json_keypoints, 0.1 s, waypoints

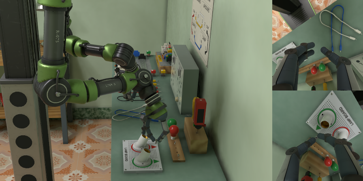R 395 -143 122, 4 -2 -100, -75 66 -5, 37, tips 0 -14 145, 12 8 146, -12 72 147. L 313 156 155, 0 0 -100, 58 81 0, 16, tips 0 17 145, 12 -16 147, -12 -16 147. Base. Camera 227 -1395 906, 6 91 -42, 100 -6 1
{"right": {"points": [389.8, -141.1, 242.0, 416.4, -162.1, 123.5, 374.0, -124.8, 120.8], "thumb": [0.0, -13.8, 145.4], "index": [11.5, 7.7, 146.2], "middle": [-11.5, 72.2, 147.2]}, "left": {"points": [313.2, 155.1, 275.4, 323.3, 170.1, 155.4, 302.6, 141.1, 155.3], "thumb": [0.0, 16.9, 145.4], "index": [11.5, -16.0, 146.5], "middle": [-11.5, -15.8, 146.6]}, "base": [0.0, 0.0, 0.000]}

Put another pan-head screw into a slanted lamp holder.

{"right": {"points": [335.2, -169.1, 189.8, 362.5, -191.1, 71.6, 320.1, -153.9, 68.4], "thumb": [0.0, -14.0, 144.4], "index": [11.5, 7.7, 145.8], "middle": [-11.5, 73.6, 146.5]}, "left": {"points": [313.5, 156.0, 275.4, 323.2, 170.4, 155.3, 302.5, 141.0, 155.5], "thumb": [0.0, 16.8, 145.2], "index": [11.5, -16.3, 146.7], "middle": [-11.5, -16.1, 146.7]}, "base": [-0.3, 0.2, 0.000]}
